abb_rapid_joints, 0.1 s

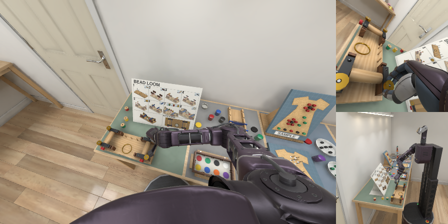R joints 41 28 -86 116 12 -68 57, 366 42 87, 0 0 -100, 82 57 0, 19, tips 14 23 104, 20 55 105, 4 54 105, -8 36 47, -18 35 43. Torso joints 788. Base. Head -8 55. Camera 122 -11 698, 57 -8 -82, -14 -99 0
MoveAbsJ [40.7,28.3,-86.4,116.2,12.1,-68.3,57.0], vmax, fine, tool0;
g_MoveTo 19.1;
Set_thumb [14.0,22.9,104.0];
Set_index [20.4,54.8,105.3];
Set_middle [4.4,54.4,105.2];
Set_ring [-8.4,36.1,46.8];
Set_little [-18.1,34.7,42.7];
Set_torso [787.9];
Set_base [0.0,0.0,0.0];
Set_head [-8.1,55.0];

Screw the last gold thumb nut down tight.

MoveAbsJ [53.5,31.6,-96.3,112.0,32.6,-47.0,31.8], vmax, fine, tool0;
g_MoveTo 24.3;
Set_thumb [13.0,19.9,104.1];
Set_index [20.4,58.9,105.3];
Set_middle [4.4,58.4,105.2];
Set_ring [-8.8,35.6,47.2];
Set_little [-17.5,33.9,43.3];
Set_base [0.1,-0.1,0.0];
Set_head [-8.2,54.9];
